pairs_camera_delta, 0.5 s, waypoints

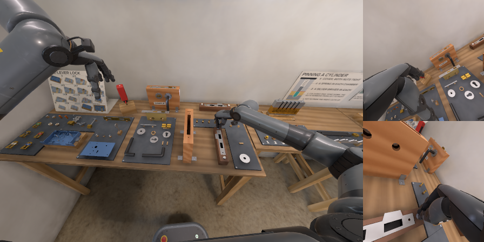R 231 29 753, 0 70 72, -66 -54 52, 0, tips 15 41 124, 24 48 124, 6 51 125, -13 40 62. L -284 -128 443, 0 70 71, 7 71 -70, 96, tips 17 13 122, 29 -106 123, 6 -107 125, -18 -107 121. Base. Camera 614, 0 -71 -71

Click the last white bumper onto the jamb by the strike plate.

R: position x=+1 y=-14 z=-15 rotation rx=-0.5 ry=-0.1 rz=+0.1 grip=+11 thumb thumb_x=+2 thumb_y=-7 thumb_z=+0 index index_x=+2 index_y=+12 index_z=+0 middle middle_x=+0 middle_y=+10 middle_z=+0 ring ring_x=+0 ring_y=+0 ring_z=+4 | L: position x=+1 y=-2 z=+3 rotation rx=-0.1 ry=+0.0 rz=+0.0 | base forward=+0 left=+0 turn_left=+0.1
